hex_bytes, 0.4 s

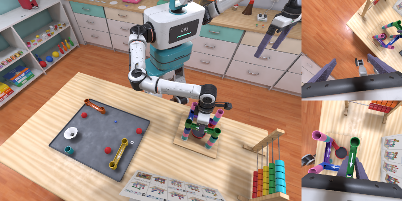R 250 716 381, 13 99 -5, -37 0 -93, 25. L 569 460 675, 0 100 0, -86 0 -50, 128. Base. Camera 899, -1 78 62, 100 2 0

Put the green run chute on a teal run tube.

8198058D980D7F8800FF2800800800800800800000800800800
